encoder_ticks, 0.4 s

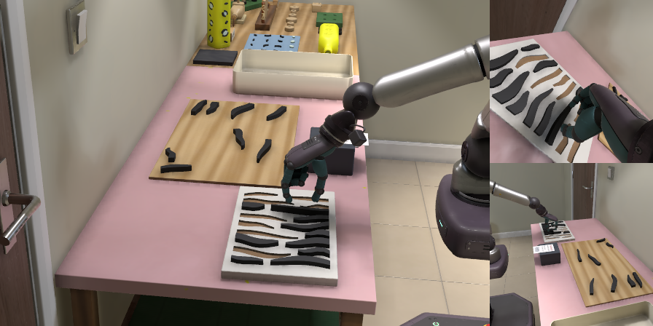R joints -96 29 -83 114 47 31 -24, 469 203 58, -1 0 -100, 98 21 -1, 24, tips 15 20 124, 15 75 126, 6 43 74, -10 40 66, -22 39 60. Torso joints 468. Base. Camera 428 1575 774, 11 -90 -42, -99 -13 2
958,2374,1100,3350,2585,2396,1774,24,15,20,124,15,75,126,6,43,74,-10,40,66,-22,39,60,468,0,0,2048

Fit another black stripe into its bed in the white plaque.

1155,2234,1307,3346,2635,2402,1437,18,16,26,123,16,68,125,6,43,74,-10,40,65,-21,39,59,468,0,0,2048
